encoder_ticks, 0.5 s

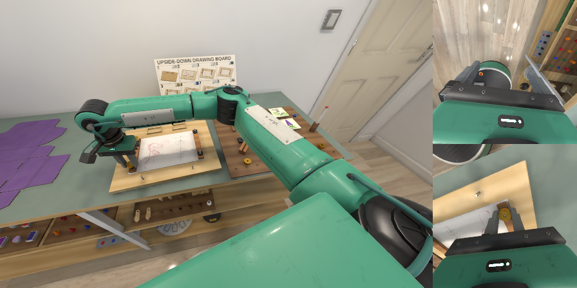R joints 90 0 -88 82 -90 92 100, 544 137 54, -1 0 -100, 32 95 0, 28. L joints 98 130 -93 128 -91 95 -103, 200 603 44, 0 -1 -100, 98 -19 0, 110. Torso joints 493. Base. Head -23 46. Camera 127 -29 486, 64 -28 -72, -39 -92 0
3068,2046,1047,2977,1019,3093,3188,28,3158,3528,992,3502,1009,3131,875,110,493,0,0,2048,1785,2568

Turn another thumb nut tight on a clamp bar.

3069,2045,1046,2976,1020,3093,3105,0,3158,3529,992,3502,1009,3131,875,110,493,0,0,2048,1785,2568
